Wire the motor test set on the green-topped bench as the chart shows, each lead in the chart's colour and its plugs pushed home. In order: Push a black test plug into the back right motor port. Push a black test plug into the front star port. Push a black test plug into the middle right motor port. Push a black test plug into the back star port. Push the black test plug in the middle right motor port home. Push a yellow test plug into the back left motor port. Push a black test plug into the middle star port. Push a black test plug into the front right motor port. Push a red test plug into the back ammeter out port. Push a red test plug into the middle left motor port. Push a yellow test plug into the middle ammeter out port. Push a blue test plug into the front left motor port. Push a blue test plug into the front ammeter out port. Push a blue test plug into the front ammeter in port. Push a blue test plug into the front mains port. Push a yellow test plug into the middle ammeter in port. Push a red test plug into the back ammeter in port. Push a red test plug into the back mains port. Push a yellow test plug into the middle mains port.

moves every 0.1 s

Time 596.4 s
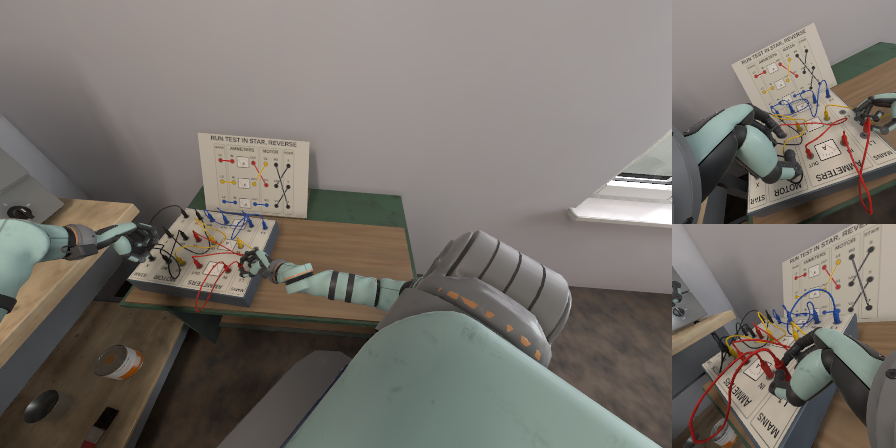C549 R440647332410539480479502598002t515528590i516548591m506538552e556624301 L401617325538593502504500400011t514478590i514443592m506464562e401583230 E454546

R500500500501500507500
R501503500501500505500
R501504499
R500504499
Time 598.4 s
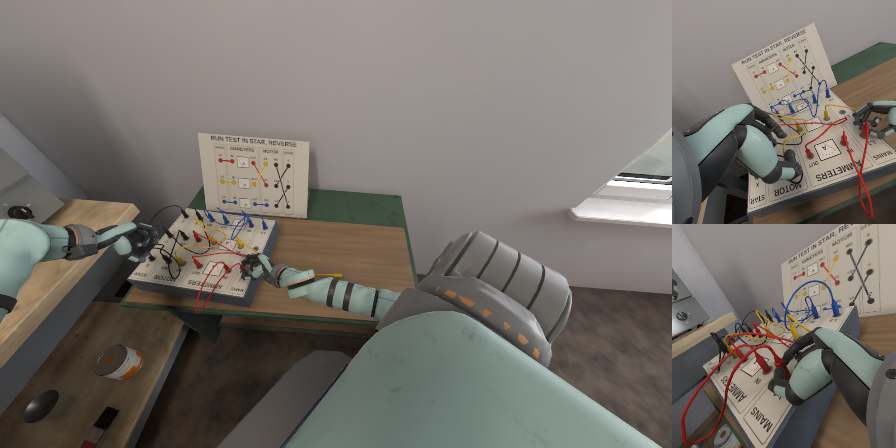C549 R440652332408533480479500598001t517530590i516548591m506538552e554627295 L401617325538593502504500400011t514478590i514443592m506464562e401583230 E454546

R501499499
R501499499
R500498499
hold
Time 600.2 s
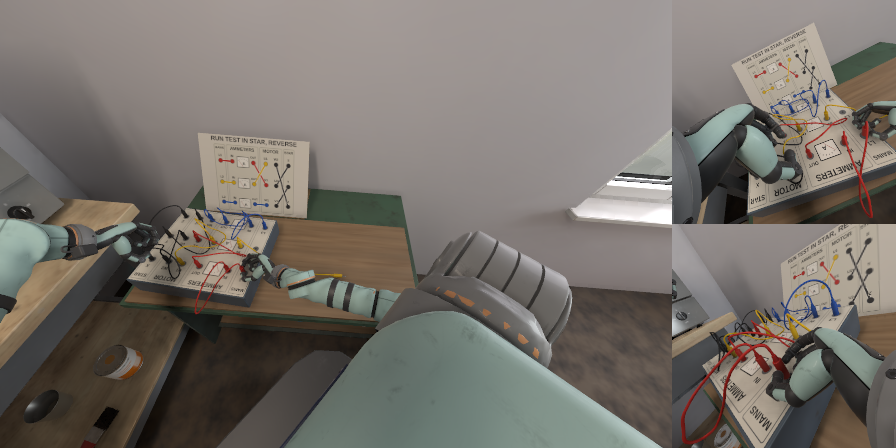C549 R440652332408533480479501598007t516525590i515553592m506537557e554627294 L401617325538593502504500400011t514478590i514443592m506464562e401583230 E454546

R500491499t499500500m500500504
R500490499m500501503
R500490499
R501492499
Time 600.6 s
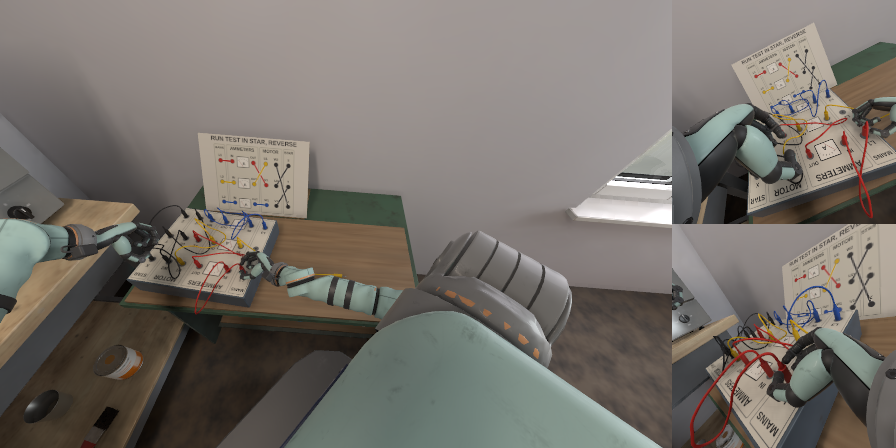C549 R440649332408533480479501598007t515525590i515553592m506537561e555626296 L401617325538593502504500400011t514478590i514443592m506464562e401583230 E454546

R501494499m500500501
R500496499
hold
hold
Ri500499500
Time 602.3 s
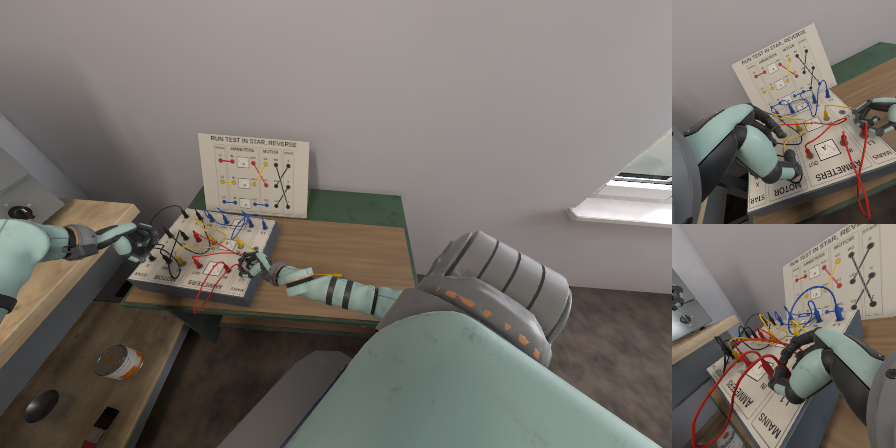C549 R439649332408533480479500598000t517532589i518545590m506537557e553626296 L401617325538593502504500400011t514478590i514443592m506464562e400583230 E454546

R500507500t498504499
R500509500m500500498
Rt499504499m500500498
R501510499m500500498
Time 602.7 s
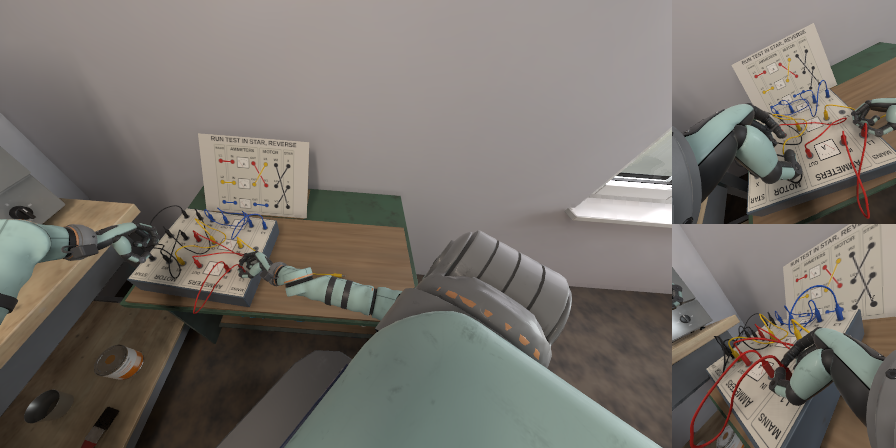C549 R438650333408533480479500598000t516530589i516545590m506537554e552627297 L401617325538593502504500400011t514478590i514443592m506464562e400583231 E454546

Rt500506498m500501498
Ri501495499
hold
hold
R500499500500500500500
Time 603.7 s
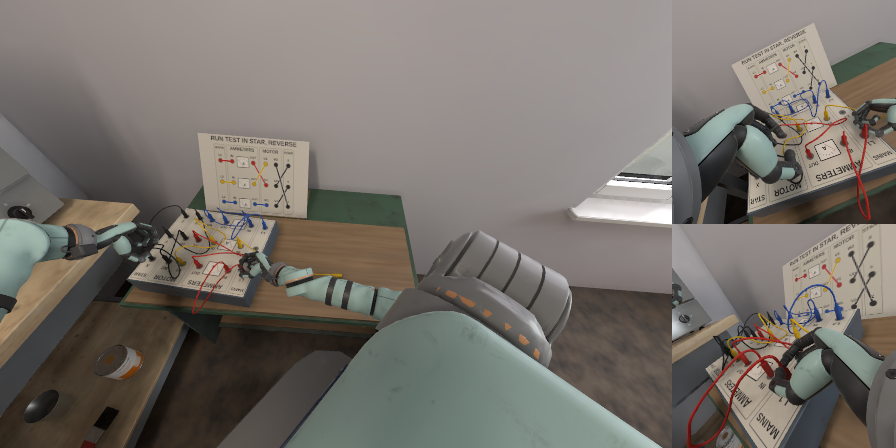C549 R439650332408533480479500598000t516530590i517544591m506538553e553627296 L401617325538593502504500400011t514478590i514443592m506464562e400583230 E454546

hold
R500499499
hold
R500498499
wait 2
R500499499t500507497i500494497
hold
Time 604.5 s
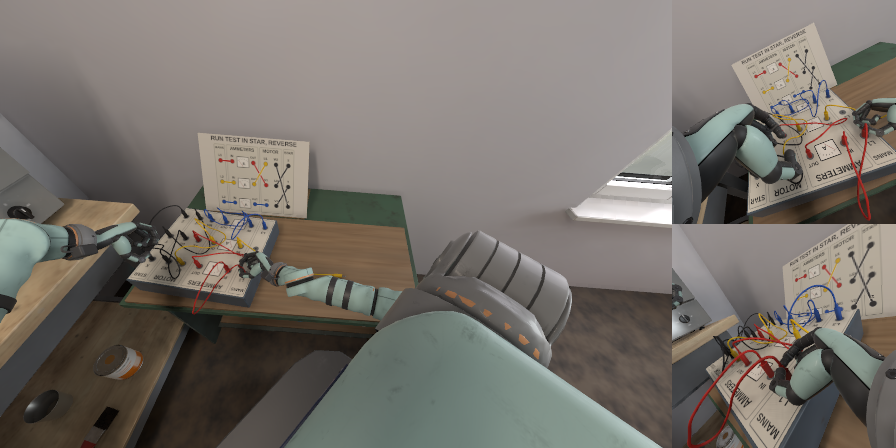C549 R439649332408533480479500598000t515530590i516545591m506538553e553627295 L401617325538593502504500400011t514478590i514443592m506464562e401583230 E454546

R500502499t500505498i501496498m500500501
R499506498t500499500i500503500m500500502
R499507498499500499500t499493502i499510501m500498506
Rt499492501i498512502m500500506
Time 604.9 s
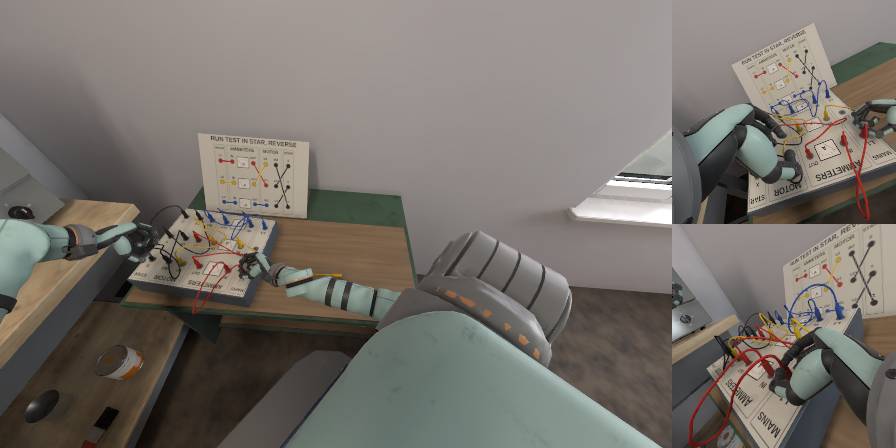C549 R438650332408533480479501598001t515529590i516547590m506537555e552627296 L401617325538593502504500400011t514478590i514443592m506464562e400583230 E454546

Rt499492501i498512502m500500505
Rt499496499i499505500m500500505
Rt500499500i500501500
Ri500499500
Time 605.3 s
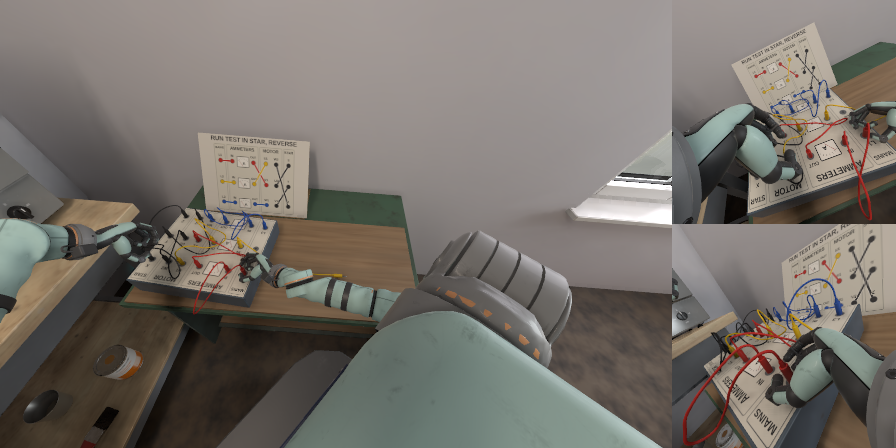C549 R439652332408533480479501598013t514522590i514558592m506537562e553627294 L401617325538593502504500400011t514478590i514443592m506464562e401583229 E454546

hold
hold
hold
R501498500
R510495500
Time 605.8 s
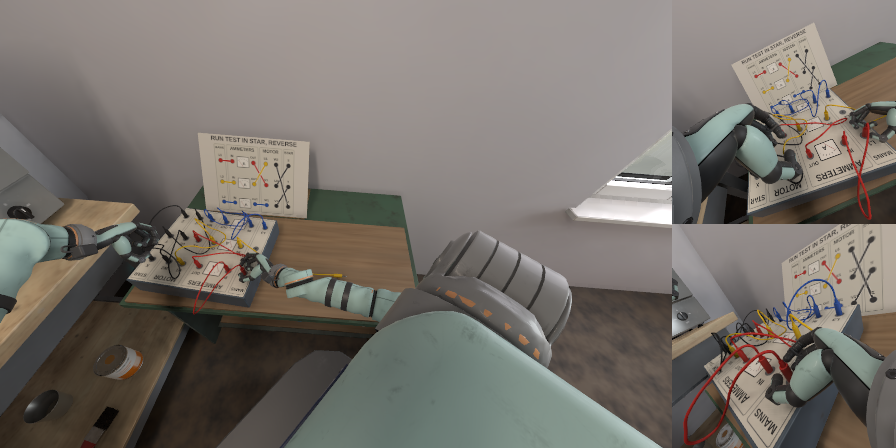C549 R439652332408533480479501598012t515522591i514557592m506537563e553627295 L401617325538593502504500400011t514478590i514443592m506464562e401583230 E454546

R522491500
R536487499501501499500
R546483497502501497500
R542484496506502490500
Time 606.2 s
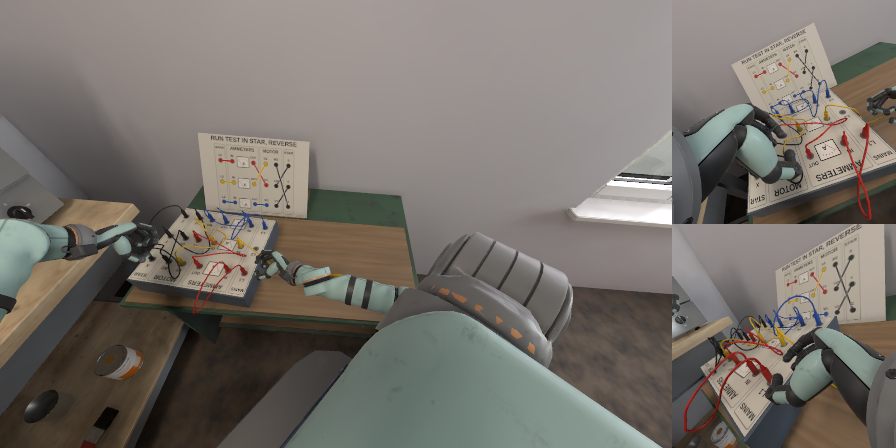C549 R451648332408535481480501598012t515522591i514557592m506537563e568623295 L401617325538593502504500400011t514478590i514443592m506464562e401583230 E454546

R531488497510503482500e527484513
R524491498512505477500e516487515
R522492498512506475500e507494508
R522494498510506475500e500500501
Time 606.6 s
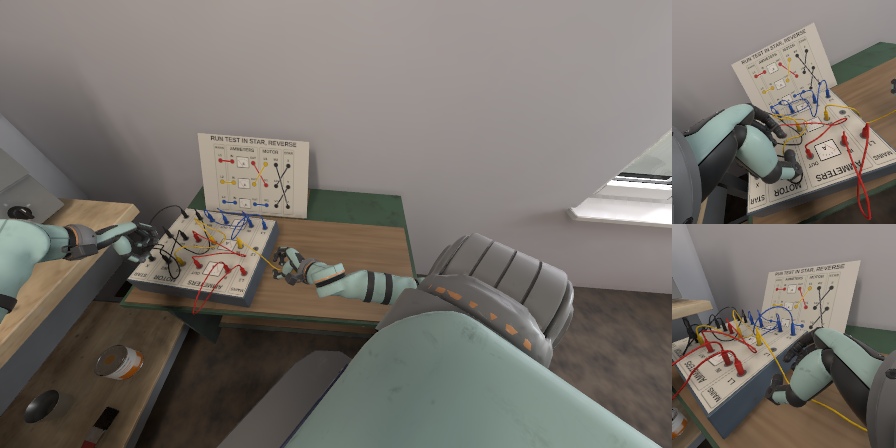C549 R466644332424565496485490598012t515522591i514557592m506537563e576618299 L401617325538593501504500400011t514478590i514443592m506464562e401583230 E454546

R522496499509507475500e494504497
R523500501506508474500e489507495
R524505505501509473500
R524508507499509473500
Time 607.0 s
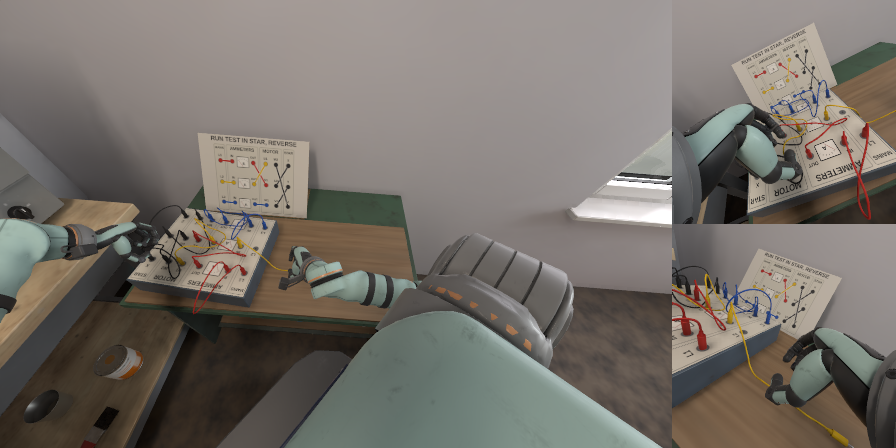C549 R477645333455589509492486599012t515522591i514557592m506537563e573620297 L401617325538593502504500400011t514478590i514443592m506464562e400583230 E454546

R524509508498508473500
R525510508497508473500
R525510508496508472500e472512490
R525510508496507472500e472510492
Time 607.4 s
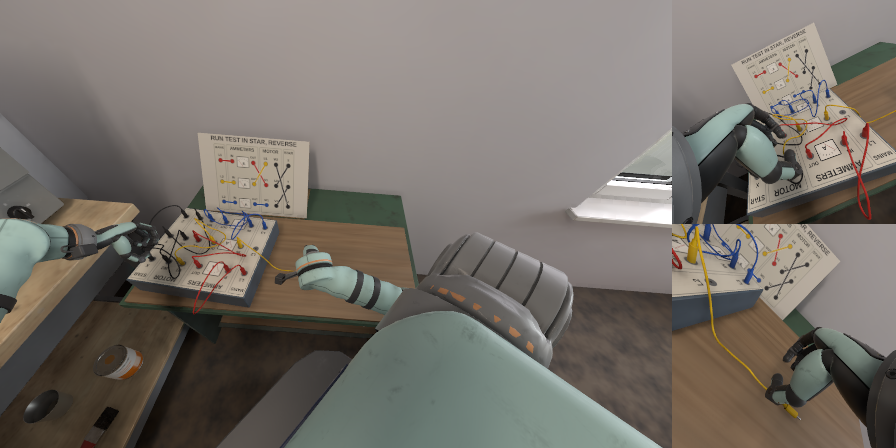C549 R490650337495600507499493600012t515522591i514557592m506537563e563625292 L401617325538593502504500400011t514478590i514443592m506464562e401583230 E454546

R525511507496506472500e474508491
R525513506496506472500e476507492
R525514505497505473500
R521512503497503476500
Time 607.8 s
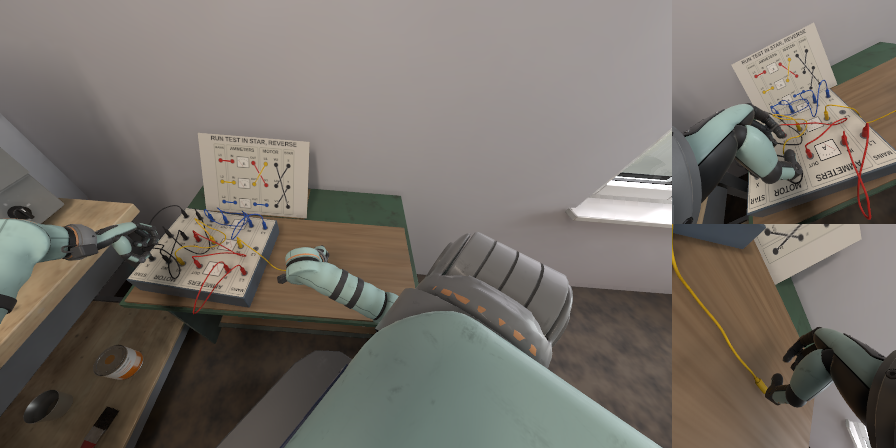C549 R503656340535593501505497600012t515522591i514557592m506537563e554628289 L401617325538593502504500400011t514478590i514443592m506464562e401583230 E454546

R518510503497502480500
R515508502497502484500
R511506501498502488500
R507503501499501493500
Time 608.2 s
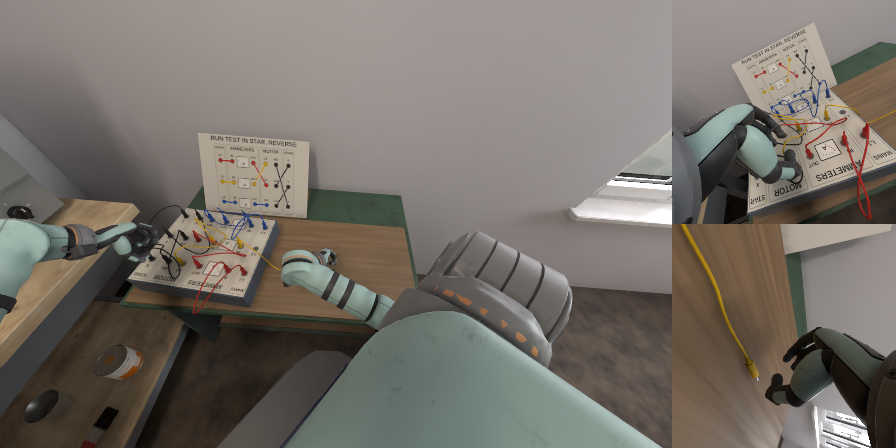C549 R510660341558582495508500600012t515522591i514557592m506537563e550629288 L401617325538593502504500400011t514478590i514443592m506464562e401583230 E454546

hold
hold
R503508499501498500500
R506518498501496501500
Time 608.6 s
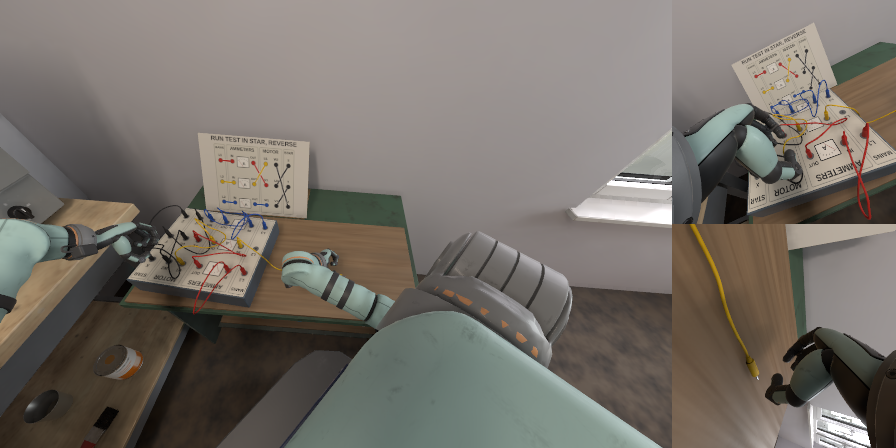C549 R511662342560580496507500600012t515522591i514557592m506537563e551628288 L401617325538593502504500400011t514478590i514443592m506464562e401583230 E454546

R506522498500496501500e516495512
R504522499500496501500
R503518500
R502513500
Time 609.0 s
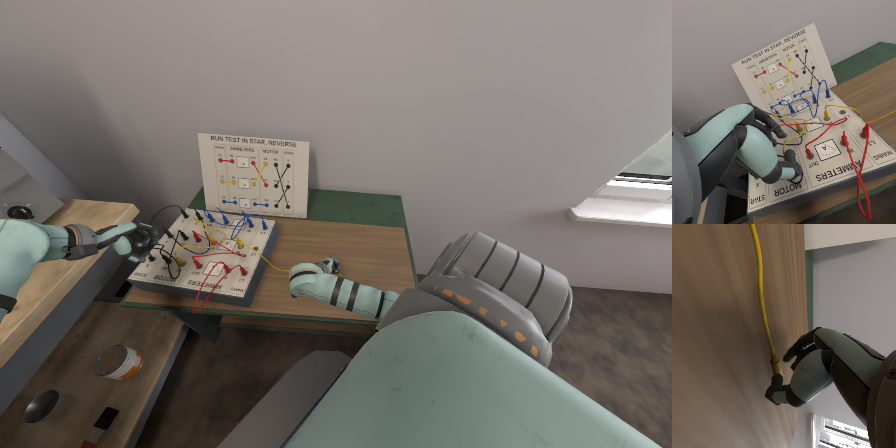C549 R513672341559581499502499600012t515522591i514557592m506537563e556627292 L401617325538593502504500400011t514478590i514443592m506464562e400583230 E454546

R500506499
hold
hold
Rt501500500i500499500
Rt501502500i501497500
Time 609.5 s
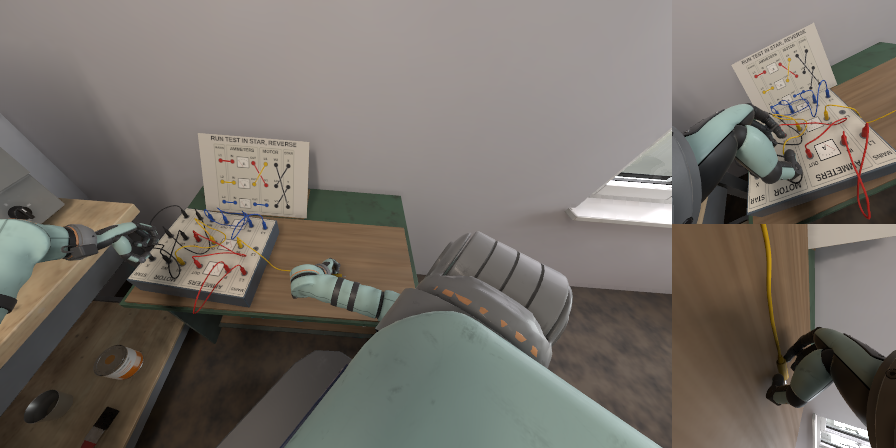C549 R513674342559581499502499600012t514522590i514557591m506537563e556627293 L401617325538593502504500400011t514478590i514443592m506464562e401583230 E454546

Rt501504500i501495500
hold
Rt501504500i501495500
Ri501494500
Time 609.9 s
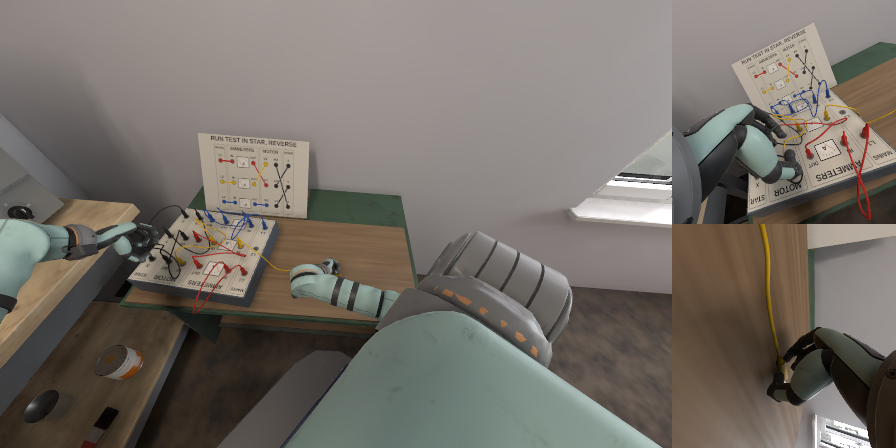C549 R513674342559581500502499600008t514526590i514555592m506537563e556627293 L401617325538593502504500400011t514478590i514443592m506464562e401583230 E454546

hold
Rt500497500
Ri501494499
Ri501494499
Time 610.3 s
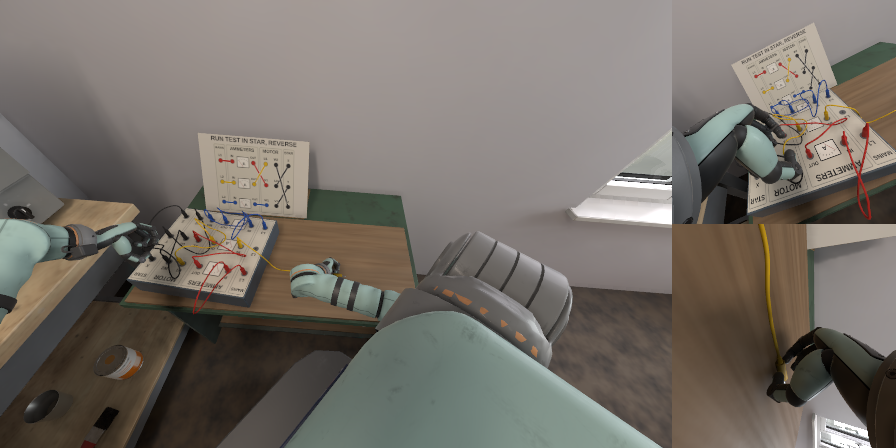C549 R513674342559581500502499600009t515524590i514555593m506537563e556627293 L401617325538593502504500400011t514478590i514443592m506464562e401583230 E454546

hold
Rt500499500i501493499
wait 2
Ri501493499
hold
Ri501493499
Ri501493499
hold
Ri501493498
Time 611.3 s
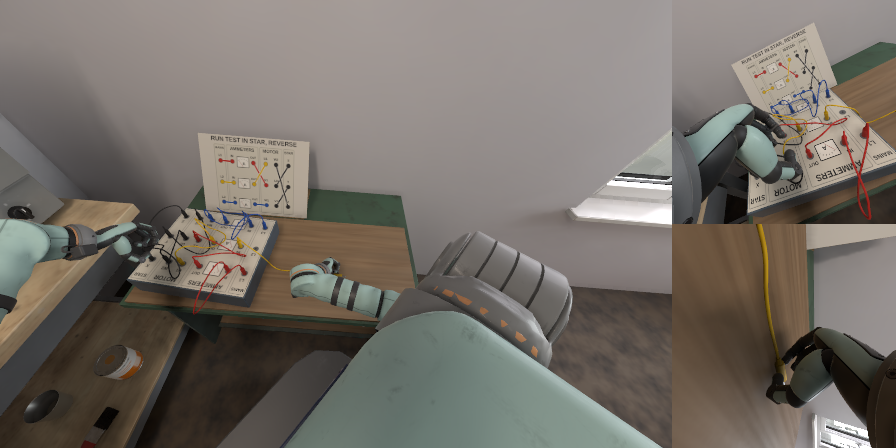C549 R513673342559581500502499600009t514523590i515552593m506537563e556627293 L401617325538593502504500400011t514478590i514443592m506464562e401583230 E454546

Ri501497498
Rt500504499i501493497m500500499
Rt501508497i502490495m500500497
Rt501510496i502488494
Rm500500497
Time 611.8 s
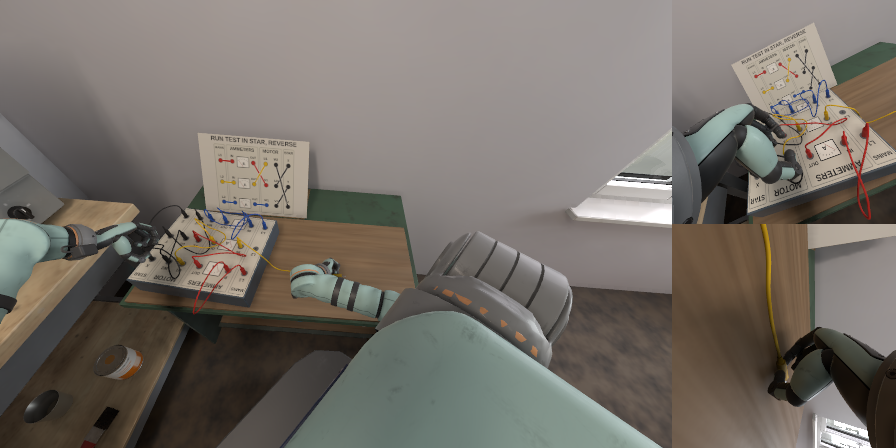C549 R513674342559581499502499600003t515527589i515548590m506537560e556627293 L401617325538593502504500400011t514478590i514443592m506464562e401583230 E454546

Rt501507497m500500497
Ri502491496
Rt501508497m500500497
hold
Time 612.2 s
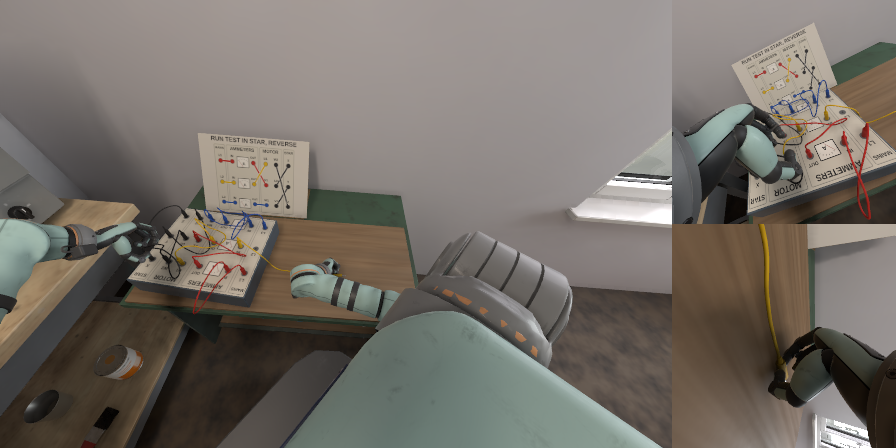C549 R513674342559581499502499600002t515528589i517548591m506537557e556627293 L401617325538593502504500400011t514478590i514443592m506464562e400583230 E454546

hold
R499489498t501508497i501490496m500500498
R496476498499499502500
R490463501500496509500
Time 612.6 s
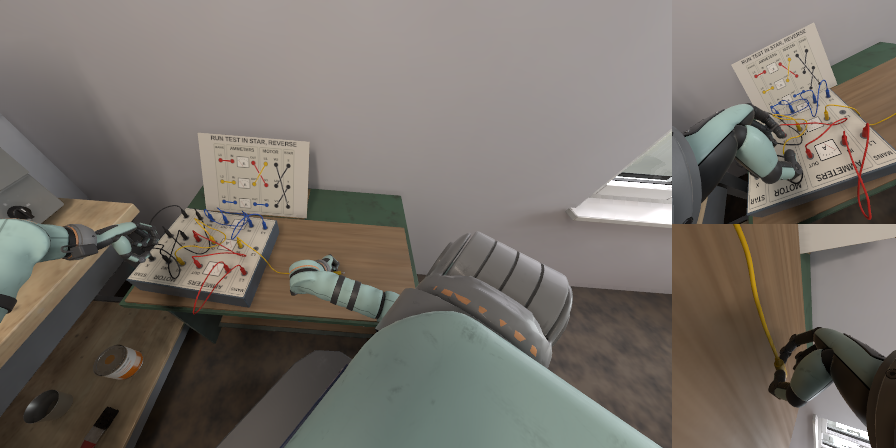C549 R511667341556583500501500600001t515528590i520546592m506537555e557627291 L401617325538593501504500400011t514478590i514443592m506464562e401583230 E454546

R484455502500493515500t501509496m500501498e508497505
R480451503499492518500e505497509
R477450504499491520500e501497510
R474457505498490522500e500496512
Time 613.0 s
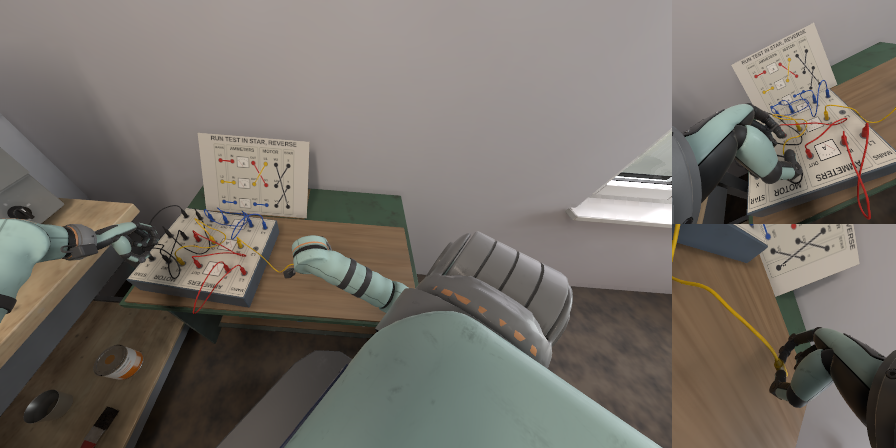C549 R501647344529596504487500599001t514528589i520546592m506538553e559626294 L401617325538593502504500400011t514478590i514443592m506464562e400583230 E454546

R472466505497490523500t503509496i497491494e502495516
R470477506496490523500
R469486506494489523500
R468489506493489523500
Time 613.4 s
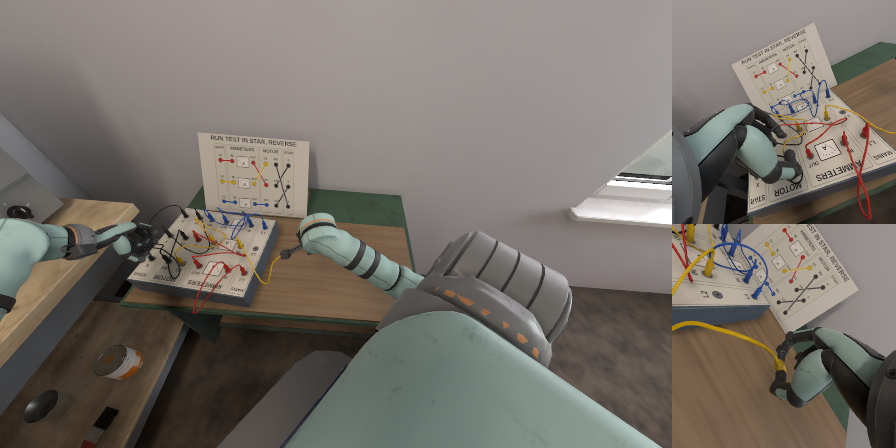C549 R486638346495600498471501596000t514528589i522545591m506538553e561623302 L401617325538593502504500400011t514478590i514443592m506464562e401583230 E454546

R468489507493490524500
R468490507492490524500t505509496i496491493
R468493507491489523500
R468496507490489523500
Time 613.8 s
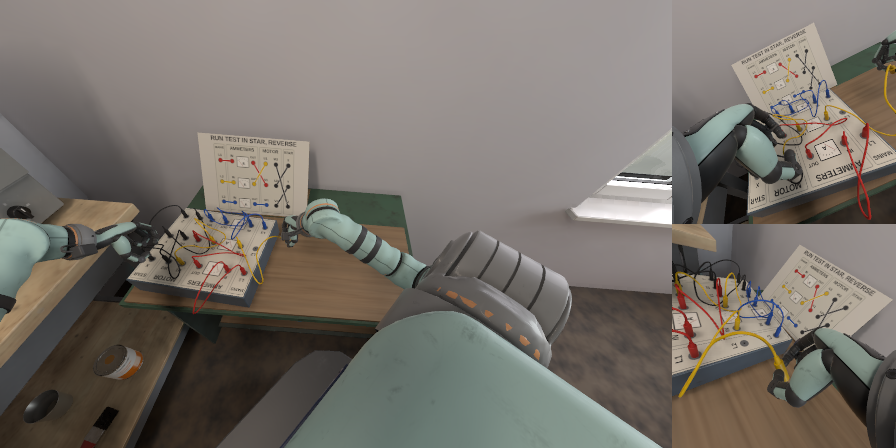C549 R470635349463591481456501590002t517527590i516546591m506538553e562620308 L401617325538593502504500400011t514478590i514443592m506464562e401583230 E454546

R467498507489489523500i501492496
R467500508489490522500
R467501508488490521500
R468504507487490519500
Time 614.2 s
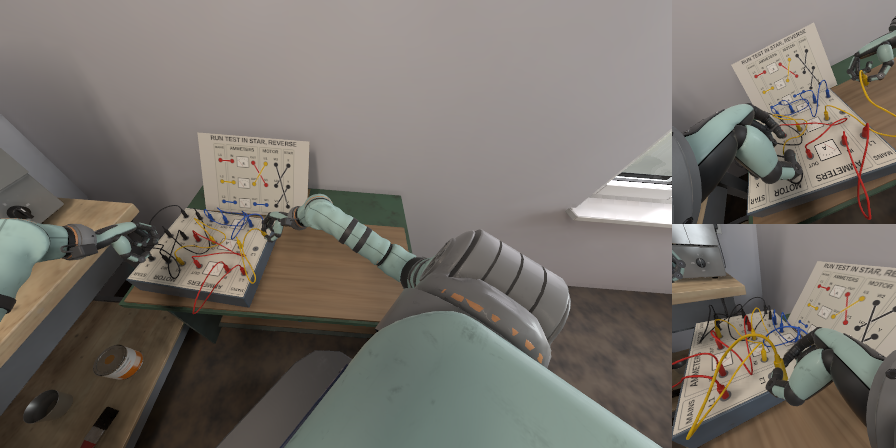C549 R455635351443570458441501581002t518528590i516546591m506538553e557618312 L401617325538593502504500400011t514478590i514443592m506464562e401583230 E454546

R471508507488492517500
R476516505491494514500
R482522503493496510500
R487521502495498506500
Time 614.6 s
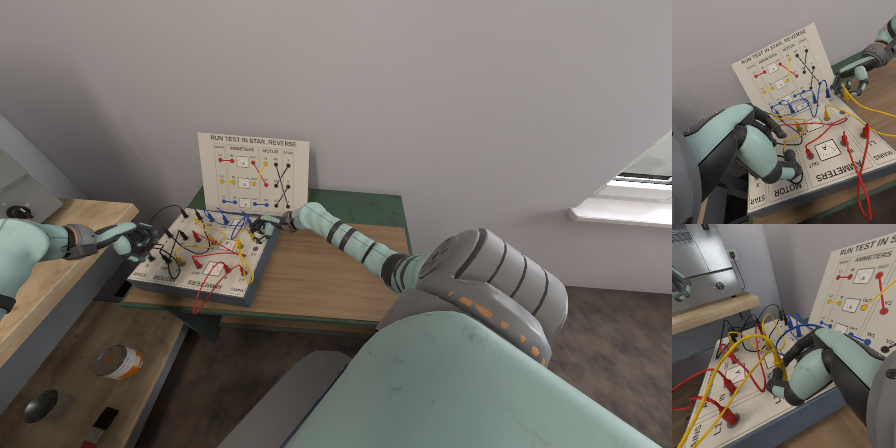C549 R445643353436552444434500575002t518528590i516546591m506538553e547619315 L401617325538593502504500400011t514478590i514443592m506464562e401583229 E454546

R491516501498499503500t499509495
R496507499499499501500
hold
R500499499t499508496i501493496
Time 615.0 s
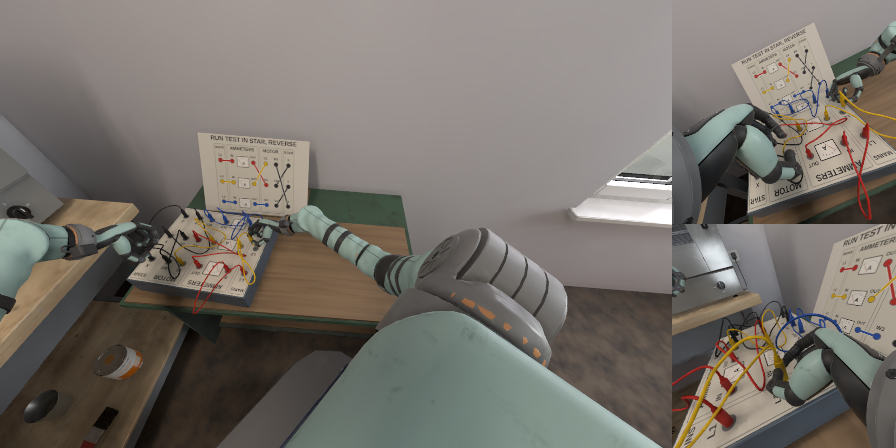C549 R443646354435550442433500575002t517528590i515547592m506538553e543619314 L401617325538593502504500400011t514478590i514443592m506464562e401583229 E454546

Rt499505498i501496498
Rt499504498i500497498
hold
R501499499502500503500i501496498
